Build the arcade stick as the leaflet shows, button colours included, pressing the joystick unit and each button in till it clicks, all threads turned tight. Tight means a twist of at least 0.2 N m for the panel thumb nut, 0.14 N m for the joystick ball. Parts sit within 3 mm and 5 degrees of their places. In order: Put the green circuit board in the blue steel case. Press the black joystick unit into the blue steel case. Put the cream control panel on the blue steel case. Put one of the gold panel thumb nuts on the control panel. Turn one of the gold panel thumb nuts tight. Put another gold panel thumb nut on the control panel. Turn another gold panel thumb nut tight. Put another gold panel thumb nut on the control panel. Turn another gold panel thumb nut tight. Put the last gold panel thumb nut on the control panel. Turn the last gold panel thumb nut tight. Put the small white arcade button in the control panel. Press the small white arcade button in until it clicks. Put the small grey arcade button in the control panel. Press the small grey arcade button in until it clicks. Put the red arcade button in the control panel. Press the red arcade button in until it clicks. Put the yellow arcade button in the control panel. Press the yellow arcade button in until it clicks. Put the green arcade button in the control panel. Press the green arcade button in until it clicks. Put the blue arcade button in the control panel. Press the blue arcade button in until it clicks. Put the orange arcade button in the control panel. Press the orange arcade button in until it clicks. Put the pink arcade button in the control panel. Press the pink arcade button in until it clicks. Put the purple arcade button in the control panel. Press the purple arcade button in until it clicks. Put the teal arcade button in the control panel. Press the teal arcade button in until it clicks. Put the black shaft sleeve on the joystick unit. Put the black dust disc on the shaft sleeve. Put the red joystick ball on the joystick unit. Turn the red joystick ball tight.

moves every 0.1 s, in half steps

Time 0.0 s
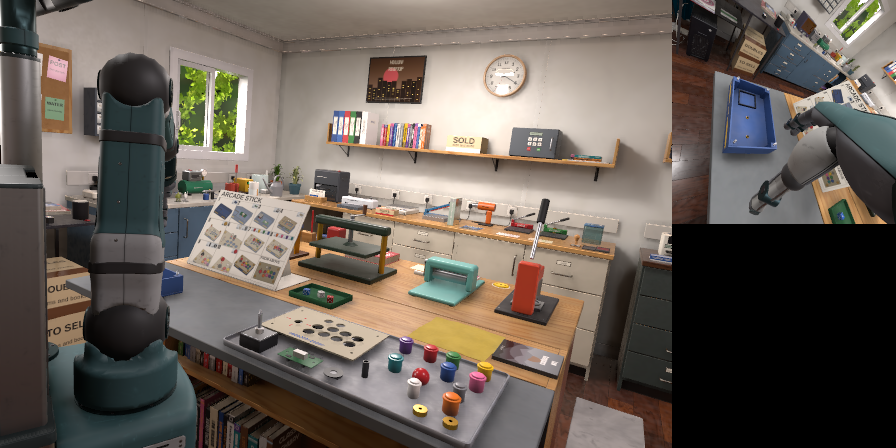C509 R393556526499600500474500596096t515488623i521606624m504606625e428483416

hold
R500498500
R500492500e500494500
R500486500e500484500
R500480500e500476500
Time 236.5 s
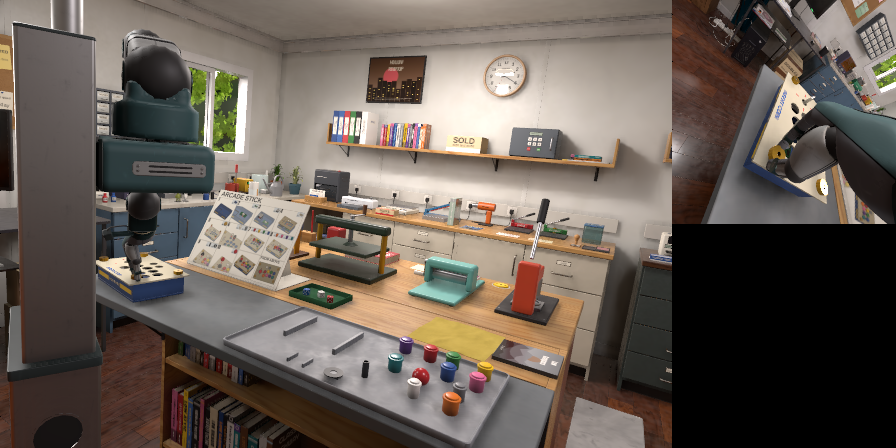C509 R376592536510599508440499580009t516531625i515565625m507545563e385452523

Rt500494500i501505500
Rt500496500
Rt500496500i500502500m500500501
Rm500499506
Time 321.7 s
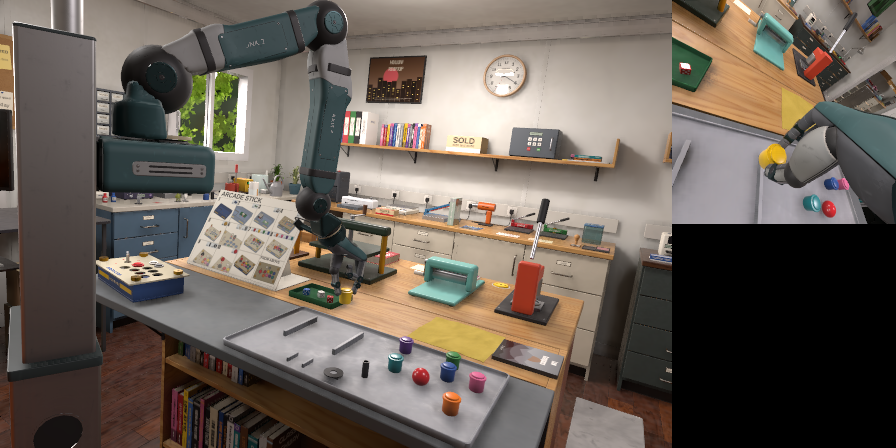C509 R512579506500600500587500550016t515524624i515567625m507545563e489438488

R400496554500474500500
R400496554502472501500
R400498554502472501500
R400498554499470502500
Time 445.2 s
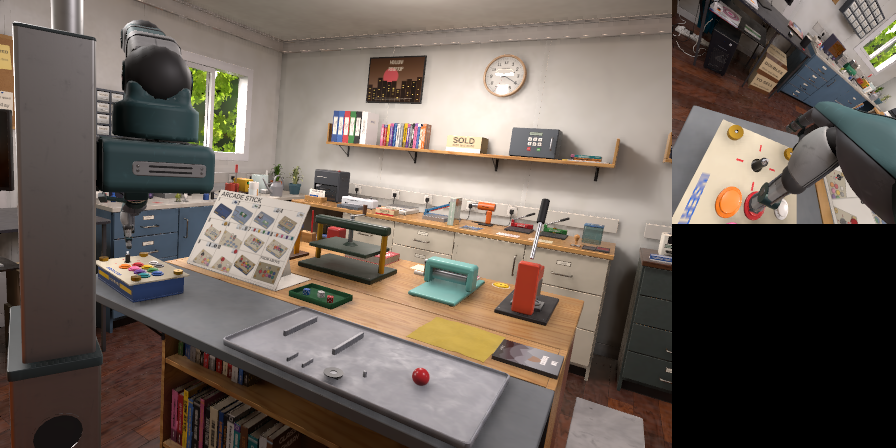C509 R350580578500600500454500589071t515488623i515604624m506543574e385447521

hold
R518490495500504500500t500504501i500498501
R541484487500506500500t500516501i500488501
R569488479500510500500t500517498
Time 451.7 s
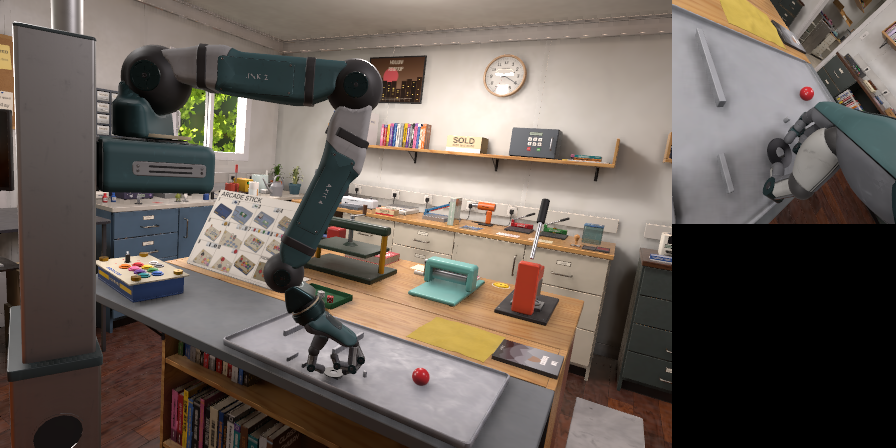C509 R510609456500600500600500502020t516521607i517568608m506544574e507471452

hold
Rt501505499i501496499m500500497
Rm500500497
Rm500500497
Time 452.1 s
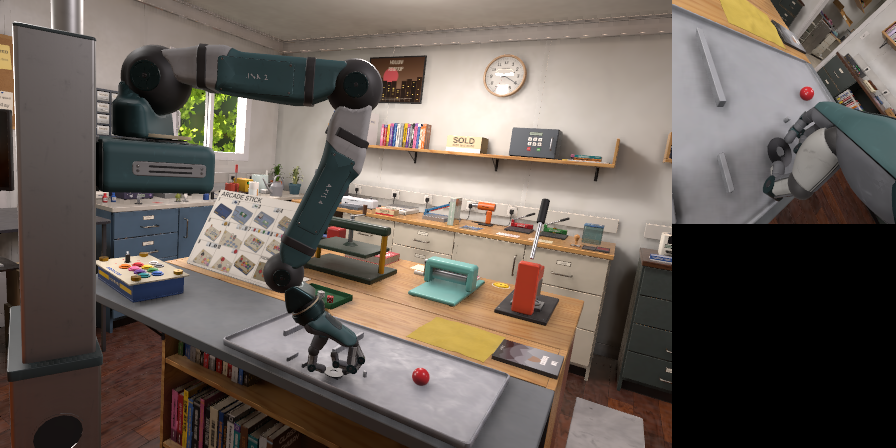C509 R510609456500600500600500502019t517522607i517569608m506544570e507471452

Rt500502499m500500497
Rt500501499i500497499m500500497
Ri500496499m500500497
Rt500500499i500497499m500500499
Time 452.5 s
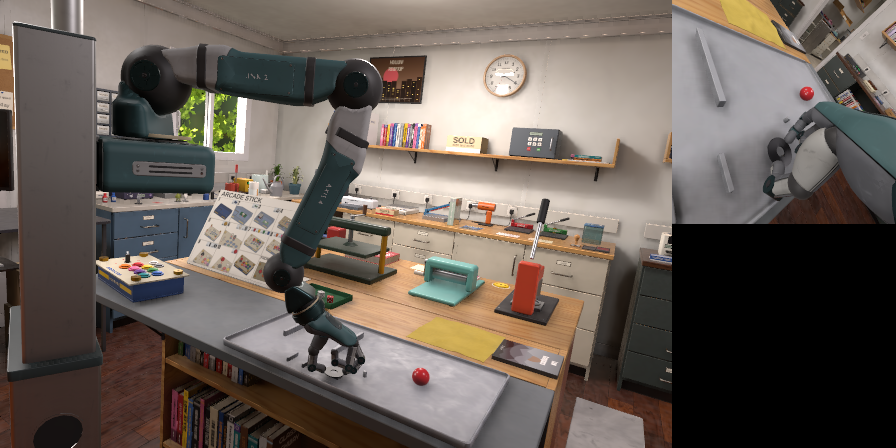C509 R510609456500600500600500502019t517522606i517569608m506544566e507471452

hold
Rm500500501
Rm500500501
hold
R500498500
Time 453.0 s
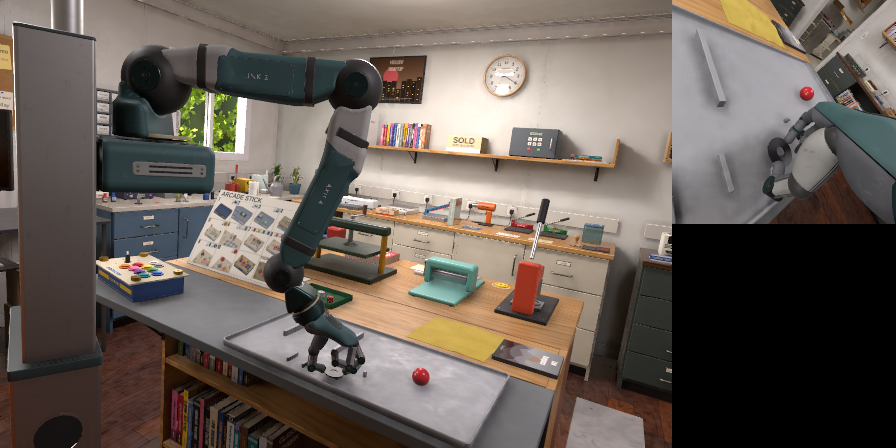C509 R510609456500600500600500502019t517522606i517569607m506544567e507471452

R500480500
R499458502500498500500
R491436510500496500500
R481426521500492500500
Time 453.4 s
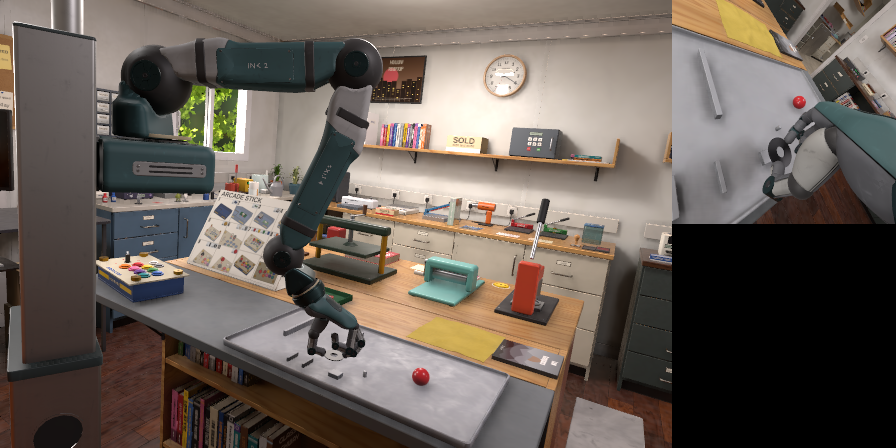C509 R510600457500600500600500503019t517522606i517569607m506544567e506463453

R462438545500484500500
R441460566500476500500t499501500
R431480577500470500500t499502500i500496499
R427492583500466500500i501496499m500500499
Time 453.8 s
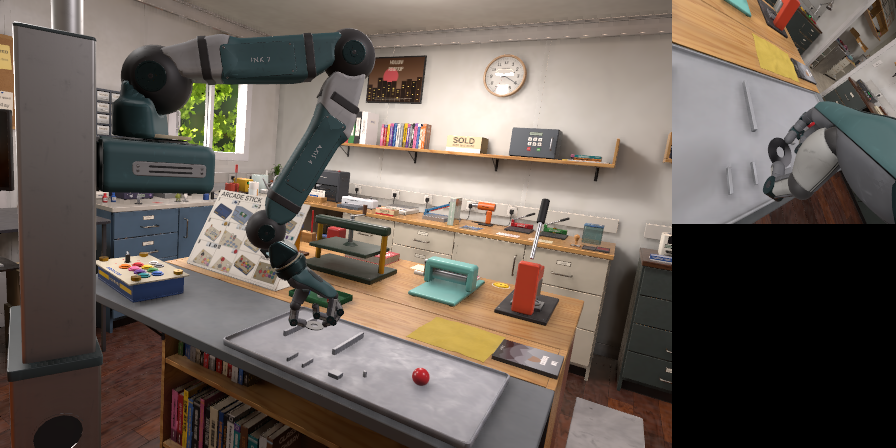C509 R497590471500600499597500523019t516522607i517569608m506544567e503456466

R427498583502464501500
R430498581502464501500t500502499
R431498577502464501500m500501499
R434498574502464501500
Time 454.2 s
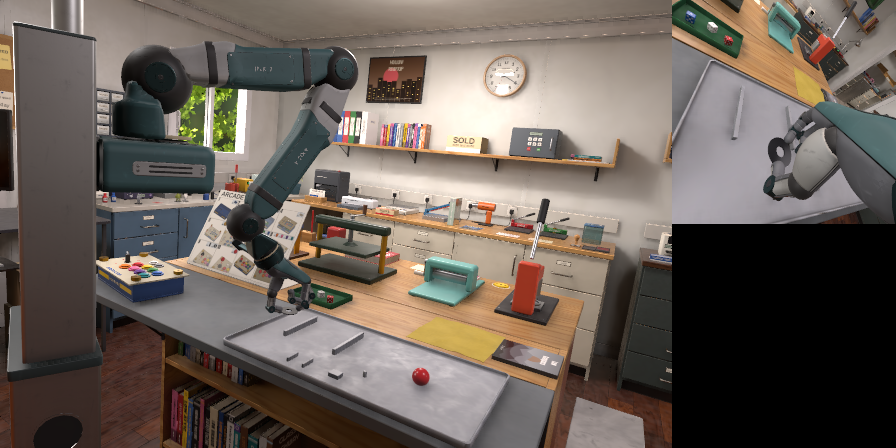C509 R484590485500600500589500545019t516523607i517569608m506544566e497459487

R436498573499462502500
R436498573500462500500
R437498571502462501500
R435498570502464501500
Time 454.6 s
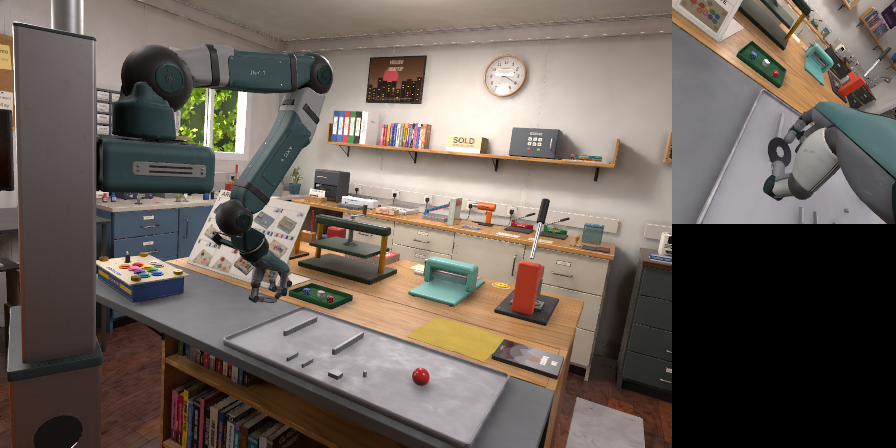C509 R469589501500600500571500570019t517523607i517569608m506545565e484460507

R435496570502464501500
R435496572500462500500
R432496574500462500500
R429496577501464502500
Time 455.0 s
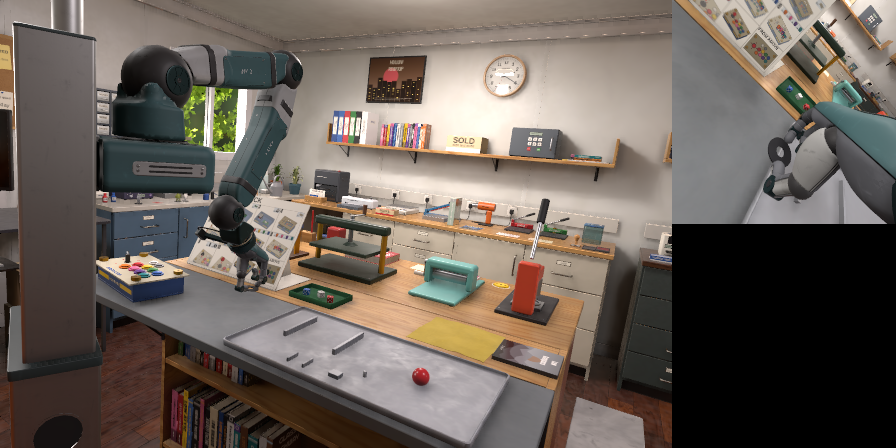C509 R455589516500600500549500587019t517523607i517569608m506545565e465457521

R426496578501464502500
R423496581500464500500
R421496581500466500500
R420496578502468501500
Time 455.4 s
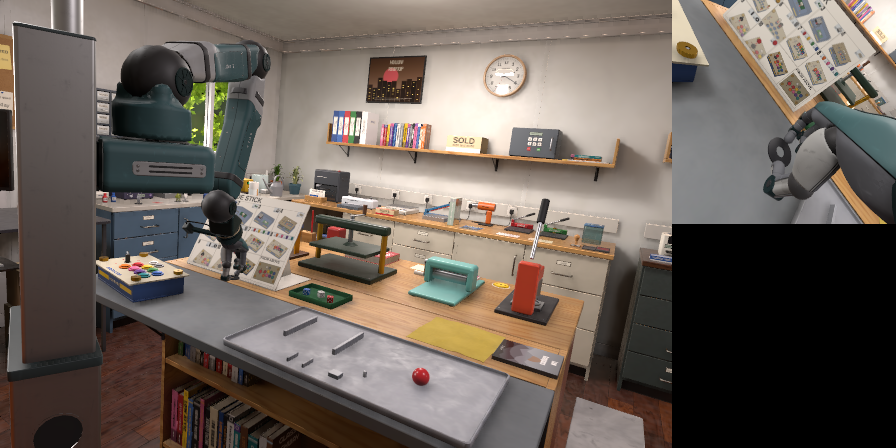C509 R439588533500600500524500597019t517523607i517569608m506545565e445451529

R417496575502470501500
R416496573499472502500
R411496567499472502500
R410494565502474501500
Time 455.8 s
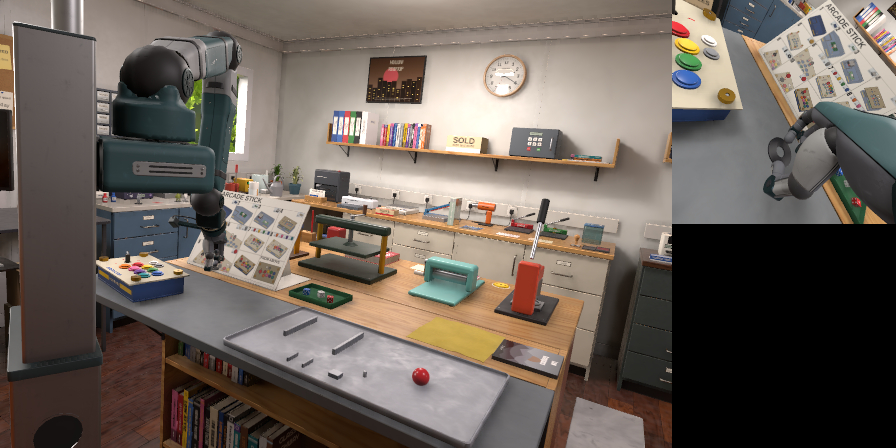C509 R424587547500600500506500600019t517523607i517569608m506545565e427447530

R407494560502474501500
R404494557500476500500
R401494552499476502500
R400494547500478500500
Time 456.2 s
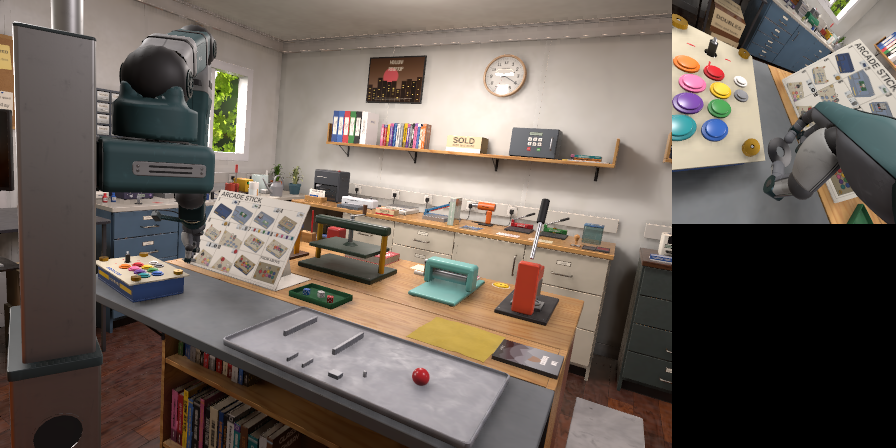C509 R404586559500600500487500599019t517523607i517569608m506545565e412446529

R397494544500478500500
R396494540502478501500
R395494535502480501500
R394496533499480502500
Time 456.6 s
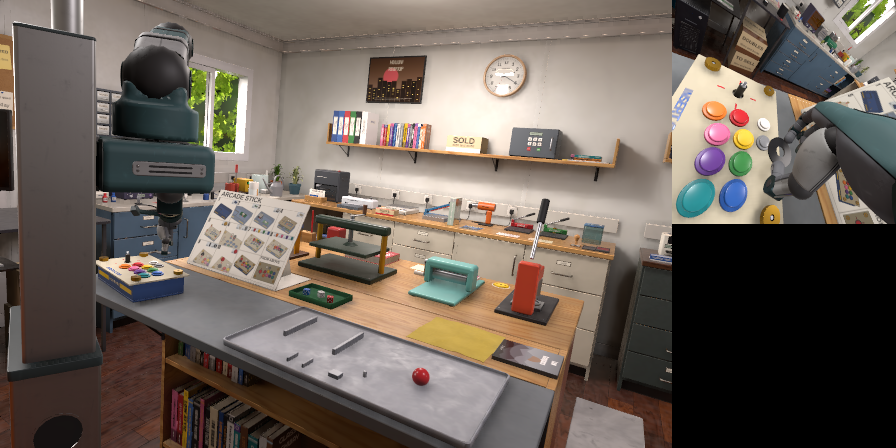C509 R380585569500600500469500595019t517523607i517569608m506545565e399446527

R394494533499482502500
R397494532502482501500
R403496530502484501500
R415500525500488500500
